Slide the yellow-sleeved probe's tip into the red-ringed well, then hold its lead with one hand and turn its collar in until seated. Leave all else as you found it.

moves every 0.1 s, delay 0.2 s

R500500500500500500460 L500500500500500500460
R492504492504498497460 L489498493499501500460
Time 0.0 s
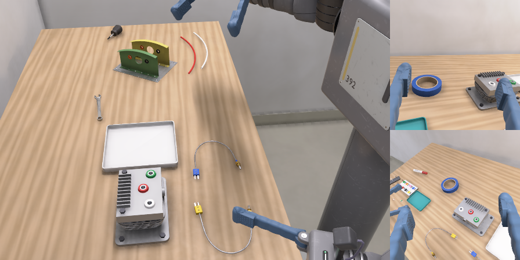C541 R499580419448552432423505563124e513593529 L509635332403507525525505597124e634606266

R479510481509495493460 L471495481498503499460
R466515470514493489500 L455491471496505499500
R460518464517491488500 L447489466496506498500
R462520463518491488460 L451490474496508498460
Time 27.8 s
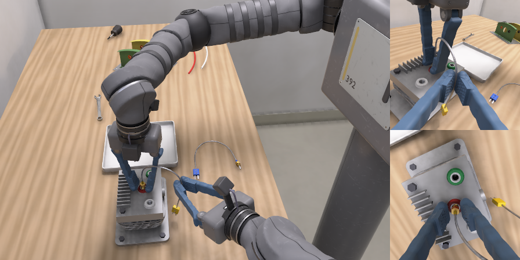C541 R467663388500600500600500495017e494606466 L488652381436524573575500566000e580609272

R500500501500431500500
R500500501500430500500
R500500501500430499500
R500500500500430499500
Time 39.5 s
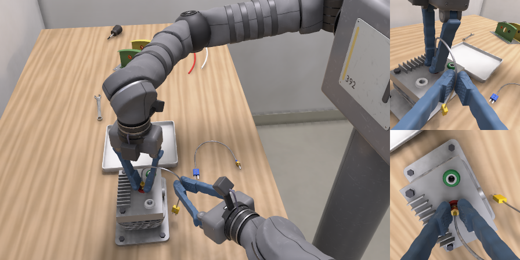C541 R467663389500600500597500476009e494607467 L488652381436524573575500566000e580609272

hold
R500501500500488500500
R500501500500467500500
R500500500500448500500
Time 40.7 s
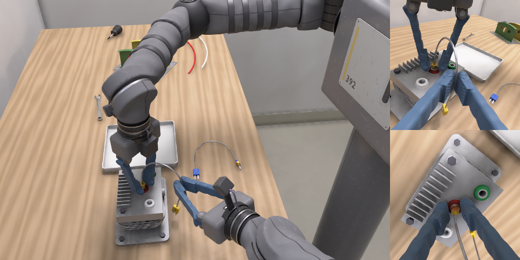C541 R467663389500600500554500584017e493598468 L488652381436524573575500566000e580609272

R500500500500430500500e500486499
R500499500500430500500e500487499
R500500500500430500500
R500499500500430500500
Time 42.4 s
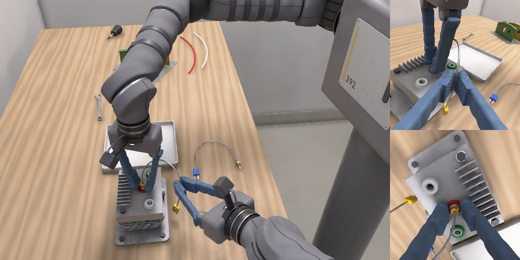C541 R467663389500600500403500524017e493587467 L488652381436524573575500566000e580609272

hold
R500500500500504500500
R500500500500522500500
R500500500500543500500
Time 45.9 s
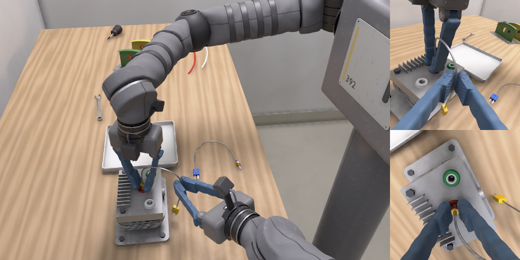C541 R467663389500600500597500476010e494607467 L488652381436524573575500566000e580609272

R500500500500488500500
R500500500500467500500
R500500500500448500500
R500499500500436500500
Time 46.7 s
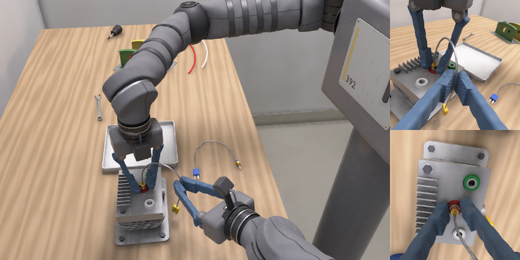C541 R467663389499600500587500549017e493602468 L488652381436524573575500566000e580609272

R500500500500430500500
R500499500499430500500
R500500500500430500500
R500499500500430500500
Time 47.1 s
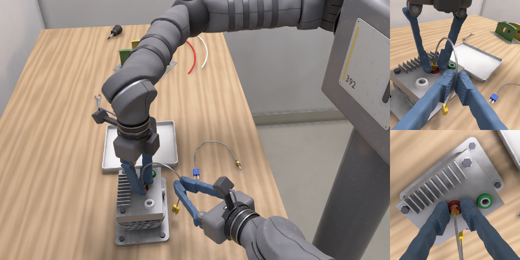C541 R467663389500600500527500596017e493597467 L488652381436524573575500566000e580609272

R500500500500430500500
R500500500500430500500
R500500500500430499500
R500499500500430499500
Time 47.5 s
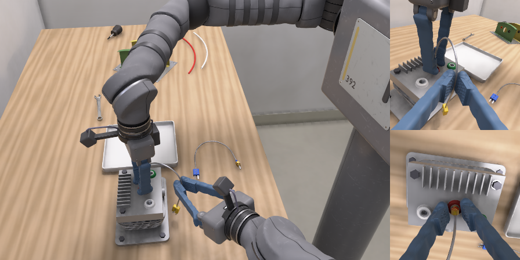C541 R467663389500600500451500587017e493592467 L488652381436524573575500566000e580609272

R500499500500441499500
R500500500500462500500
hold
hold
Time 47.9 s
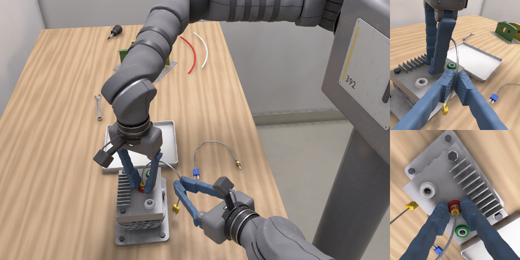C541 R467663389500600500405500532017e493587467 L488652381436524573575500566000e580609272

hold
hold
R500500500499500500482
hold
hold
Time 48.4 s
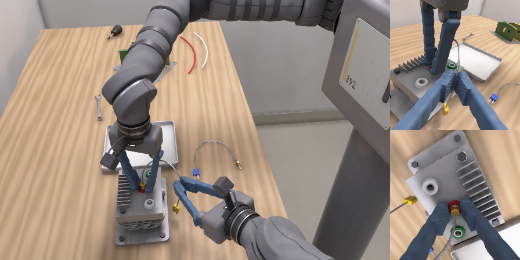C541 R467663388500600500403500524017e493587467 L488652381436524573575500566000e580609272

hold
hold
hold
hold
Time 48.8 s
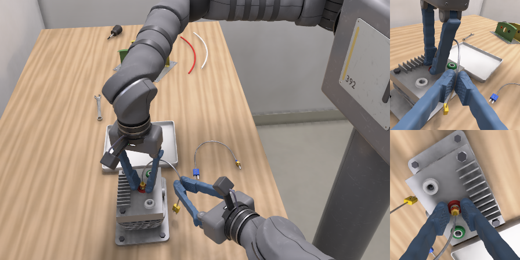C541 R467663388500600500403500524012e493587467 L488652381436524573575500566000e580609272

hold
R500500500500504500500
R500500500500522500500
R500500500500543500500e500510501
R500500500500560500500e500513501
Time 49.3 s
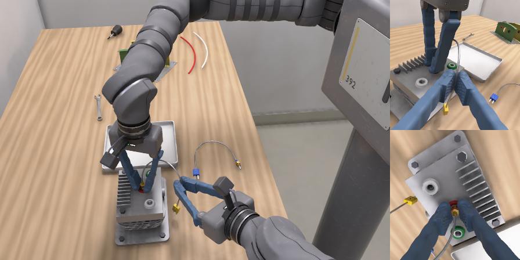C541 R467663388500600500403500524009e493587467 L488652381436524573575500566000e580609272

R500499500500567500500e500514501
R500499500500569500500e500514501
R500499500500570500500
R500499500500570500500
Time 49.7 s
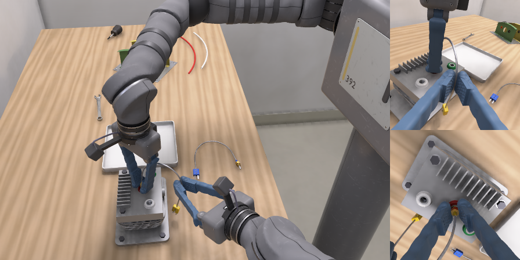C541 R467663388500600500430500571009e493590467 L488652381436524573575500566000e580609272

R500499500500570500500
R500499500500570500500
R500499500500570500500
R500499500500570500500
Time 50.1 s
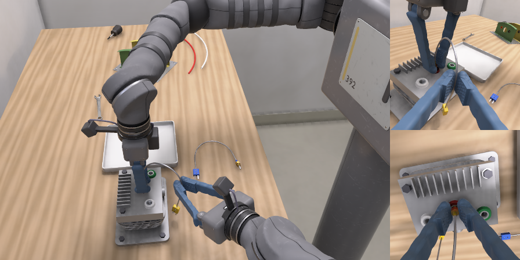C541 R467663389500600500501500600009e493595468 L488652381436524573575500566000e580609272

R500499500500570500500
R500499500500570500500
R500499499500570500500
R500499499500570500500e502519498
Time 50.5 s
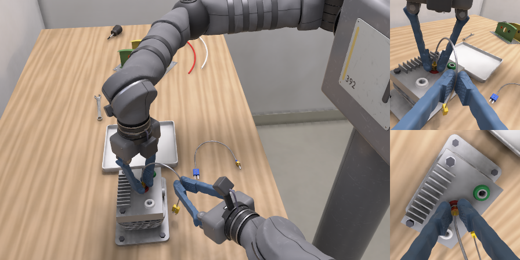C541 R467663389500600500571500570009e493599468 L488652381436524573575500566000e580609272

R500499499500567500500
R500499499500549500500
hold
hold
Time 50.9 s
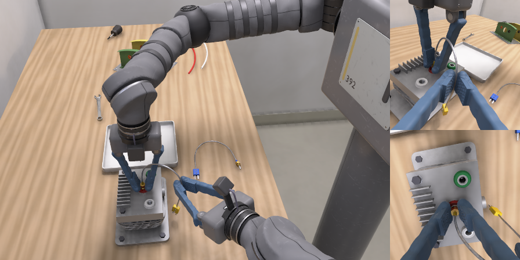C541 R467663389500600500600500500009e494605467 L488652381436524573575500566000e580609272

hold
hold
hold
R500499499499500500510
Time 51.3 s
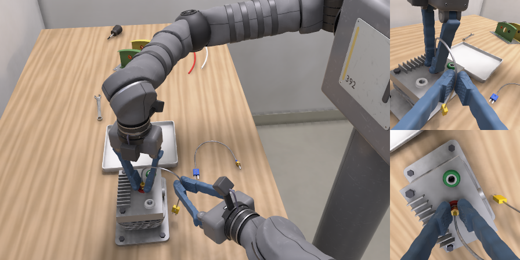C541 R467663389500600500597500476009e494607467 L488652381436524573575500566000e580609272

R500499499499500500508
hold
R500499499500499500500
hold
hold
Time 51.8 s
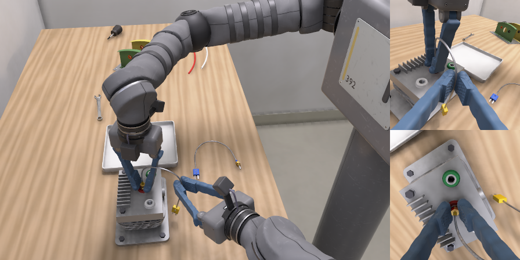C541 R467663389500600500597500475009e494607467 L488652381436524573575500566000e580609272

R500501501500488500500
R500501500500467500500
R500500500500447500500
R500500500500435500500
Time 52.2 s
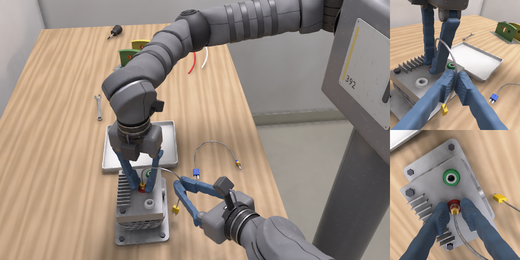C541 R467663388500600500598500478017e494606467 L488652381436524573575500566000e580609272

R500500500500431500500
R500500501500431500500
R500500500500430500500
R500500500500430500500
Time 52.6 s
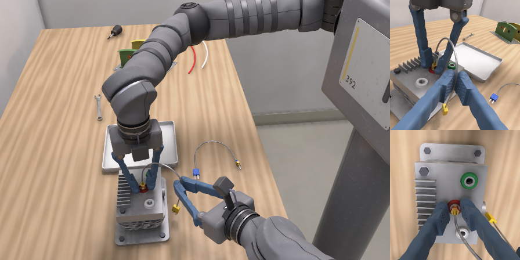C541 R467663388500600500591500540017e493601467 L488652381436524573575500566000e580609272

R500500500500430500500
R500500500500430500500e499488500
R500500500500430500500e500489500
R500500500500430499500
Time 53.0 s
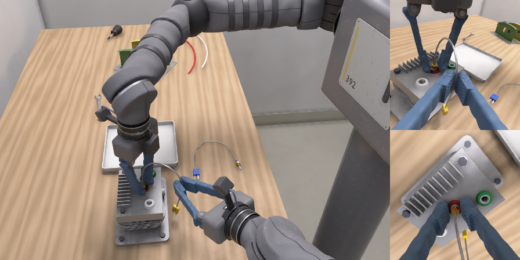C541 R467663388500600500536500593017e493596467 L488652381436524573575500566000e580609272

R500500501500430499500
R499500500500430500500
R500500500500430500500
R500500500500430500500
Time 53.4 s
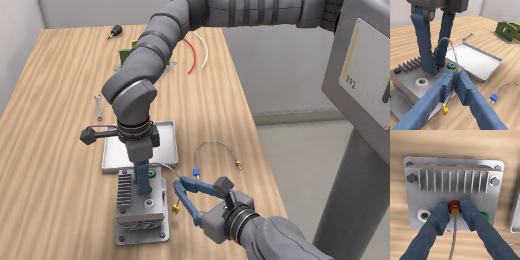C541 R467663388500600500460500592017e493592467 L488652381436524573575500566000e580609272

R500500500500442500500
R500500500500462499500
hold
hold
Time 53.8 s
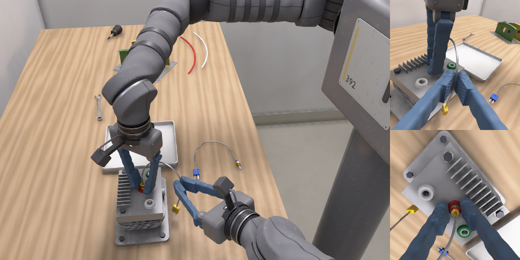C541 R467663388500600500408500538017e493588467 L488652381436524573575500566000e580609272

R500500500499499500500
hold
hold
hold
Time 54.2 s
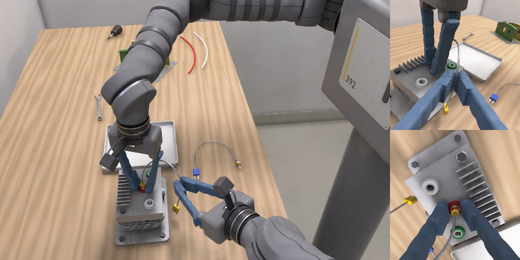C541 R467663388500600500403500523017e493587466 L488652381436524573575500566000e580609272

R500500500500500500482
hold
hold
hold
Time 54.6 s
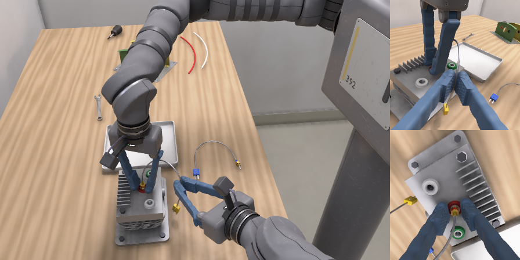C541 R467663388500600500403500524016e493587467 L488652381436524573575500566000e580609272

R500500500500504500500
R500500500500522500500
R500500500500543500500
R500500500500560500500e500513502
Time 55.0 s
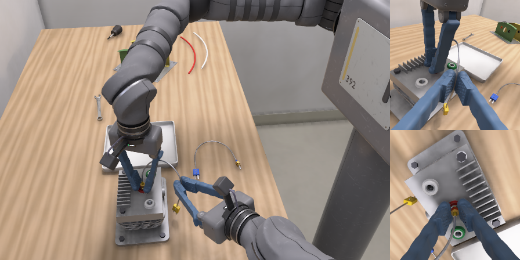C541 R467663388500600500403500526009e493587467 L488652381436524573575500566000e580609272

R500500500500567500500
R500500500500569500500
R500500500500570500500
R500500500500570500500
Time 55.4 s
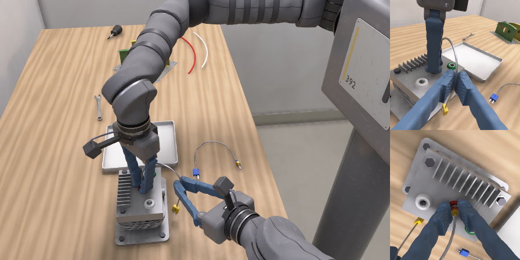C541 R467663388500600500437500578009e493590467 L488652381436524573575500566000e580609272

R500500500500570500500
R500500500500570500500
R500500500500570500500
R500500500500570500500
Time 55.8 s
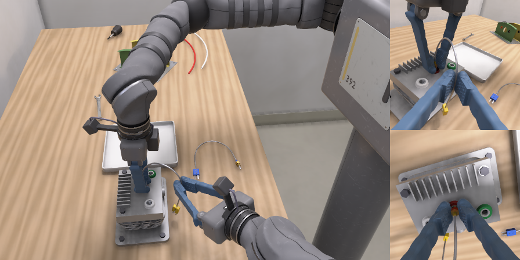C541 R467663389500600500510500599009e493594468 L488652381436524573575500566000e580609272

R500500500500570500500e501519499
R500500500500570500500
R500500499500571500500
R500500499500571500500
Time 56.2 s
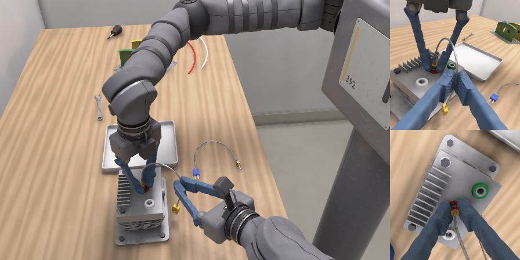C541 R467663389500600500577500563009e493599468 L488652381436524573575500566000e580609272

R500500499500567500500
R500500499499548500500
R500500499499527500500
hold
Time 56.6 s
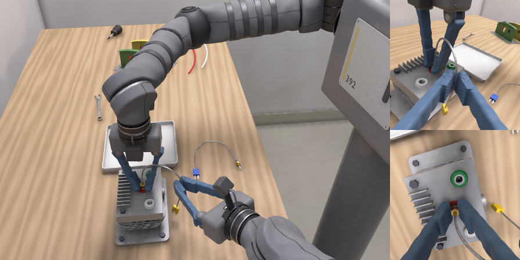C541 R467663389500600501600500491009e494605467 L488652381436524573575500566000e580609272

hold
hold
hold
R500500499500499500510
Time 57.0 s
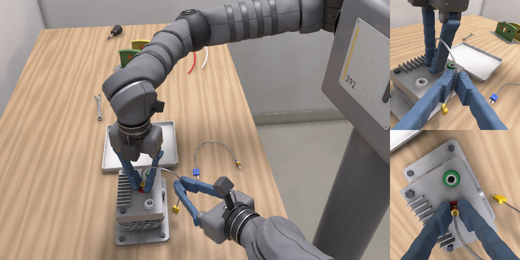C541 R467663389500600500597500476009e494606467 L488652381436524573575500566000e580609272

R500500499500499500508
hold
hold
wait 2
R500500500500488500500
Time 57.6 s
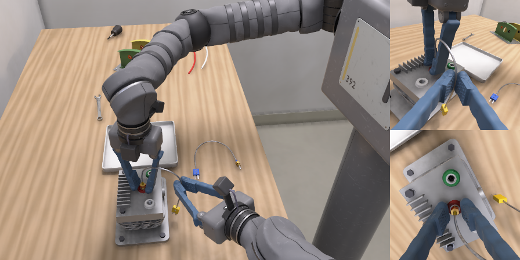C541 R467663388500600500597500476017e494606467 L488652381436524573575500566000e580609272

R500500500500467500500
R500500500500447500500
R500500501500436500500
R500500501500432500500
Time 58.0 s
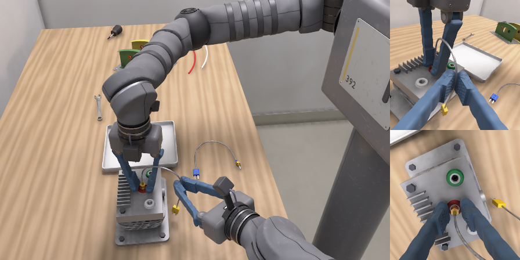C541 R467664388500600500600500495017e494605467 L488652381436524573575500566000e580609272

R500500501500431500500
R500500500500430500500
R500499500500430500500e499487500
R500500500500430500500
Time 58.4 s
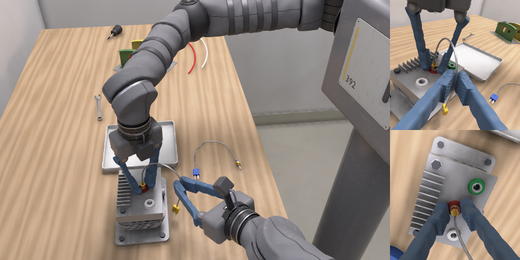C541 R467664389500600500576500565017e493600468 L488652381436524573575500566000e580609272

R500500500500430499500
R500500500500430499500
R500500500500430500500
R500500500500430500500
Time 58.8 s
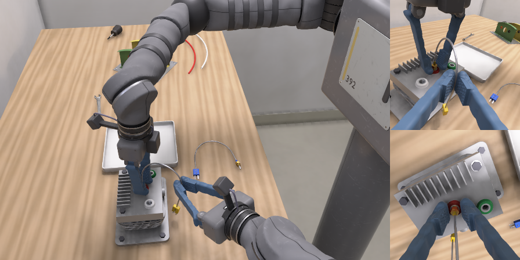C541 R467664389500600500508500600017e493595468 L488652381436524573575500566000e580609272

R500499500499430500500
R500500500500430500500
R500500500500430500500
R500500500500441500500
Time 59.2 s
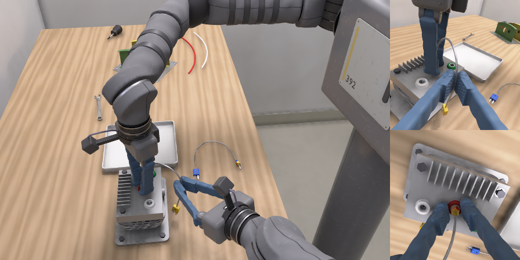C541 R467664389500600500435500576017e493591467 L488652381436524573575500566000e580609272

R500499500500462500500
hold
R500500500
hold
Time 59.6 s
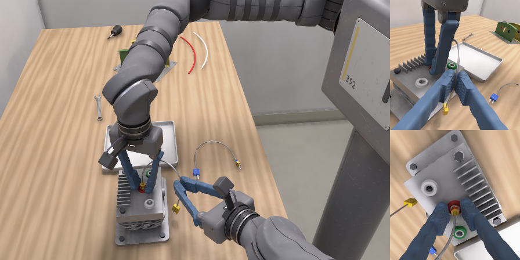C541 R467663389500600500403500526017e493587467 L488652381436524573575500566000e580609272

hold
R500500500500500499482
hold
hold
hold
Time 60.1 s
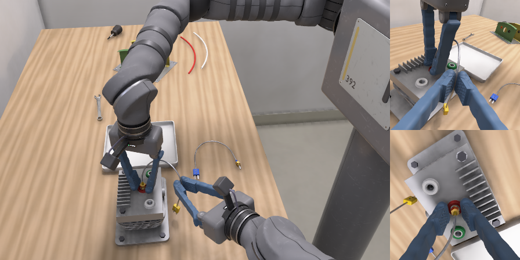C541 R467663389500600500403500524017e493587467 L488652381436524573575500566000e580609272

R500500500500504500500
R500500500500522500500
R500500500500543500500e499510502
R500500500500560500500e499514503
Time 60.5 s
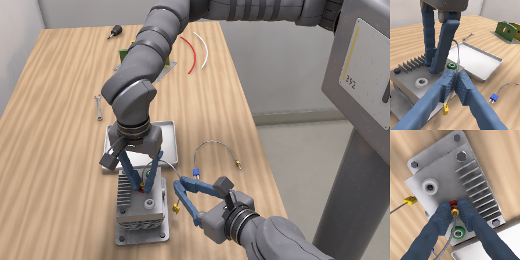C541 R467663389500600500403500526009e493587467 L488652381436524573575500566000e580609272

R500500500500567500500
R500500500500569500500
R500500500500570500500
R500500500500570500500
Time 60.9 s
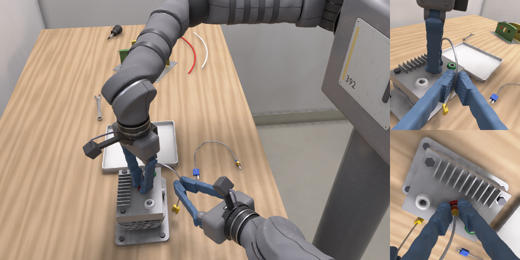C541 R467663389500600500437500578009e493590467 L488652381436524573575500566000e580609272

R500500500500570500500
R500500500500570500500
R500500500500570500500
R500500500500571500500
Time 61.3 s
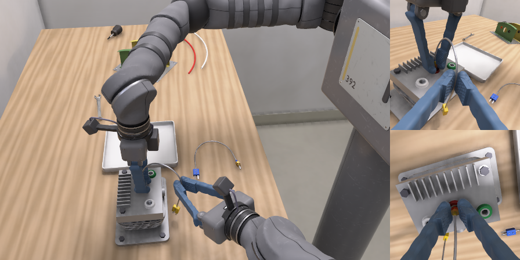C541 R467663389500600500510500599009e493594468 L488652381436524573575500566000e580609272

R500500500500571500500e501518499
R500500500500570500500e502519498
R500500500500570500500
R500500500500570500500
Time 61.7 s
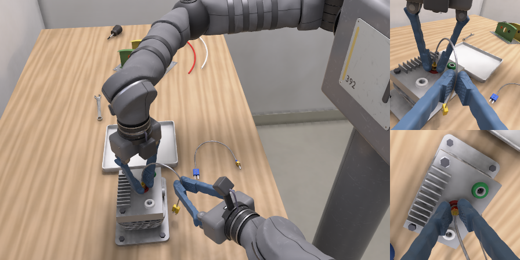C541 R467663389500600500578500563009e493599468 L488652381436524573575500566000e580609272

R500500500500567500500
R500500500500549500500
hold
hold
